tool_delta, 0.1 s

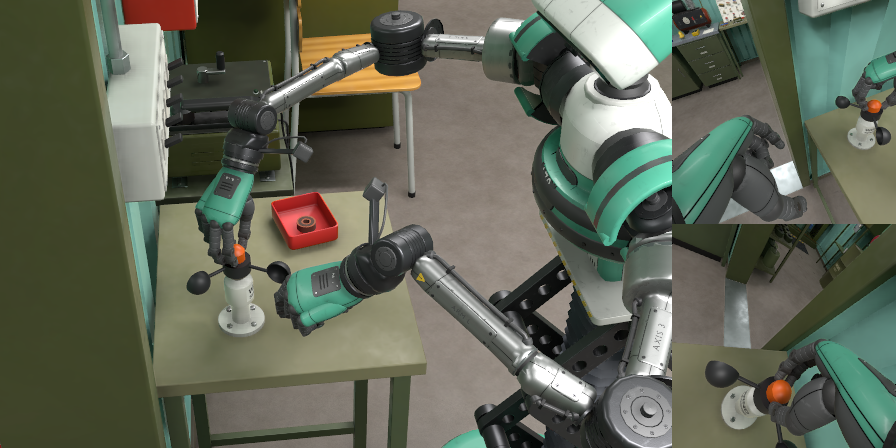R -167 1021 1234, 1 100 1, -45 1 -89, 24, tips 15 27 124, 24 67 125, 6 66 125, -10 40 65, -21 39 59. L -35 928 997, -4 91 41, 99 -1 11, 44, tips 15 -6 124, 15 -87 126, 6 -44 74, -10 -40 66, -21 -40 59. Base. Camera 1176, 0 62 79, 100 0 0

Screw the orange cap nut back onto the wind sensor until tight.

R501500499500500545483t502518495i499491498m499491497r500500497l501500497 L500500500500500500501t500500500i500499500m500500500l500500500 B500500500
